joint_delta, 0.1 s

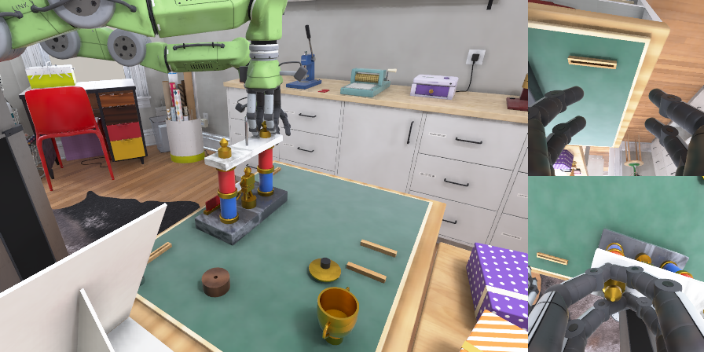R joints -15 34 61 1 39 -117 160, 632 -56 207, 1 0 -100, -28 -96 0, 0, tips 19 -8 147, 18 -1 143, -18 13 148, -18 4 141. L joints 1 5 66 22 36 -82 -98, 669 151 113, 38 -20 -90, 48 88 0, 68, tips 18 42 146, 18 -42 146, -18 -42 147, -18 42 146. Torso joints 809. Base. Camera 621 -734 424, 1 90 -45, 100 -2 -1

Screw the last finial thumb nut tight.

R499503492503499503489517t500491500i500519504m500504499r500477506 L501501499500500500499500t500500500i500500500r500500500
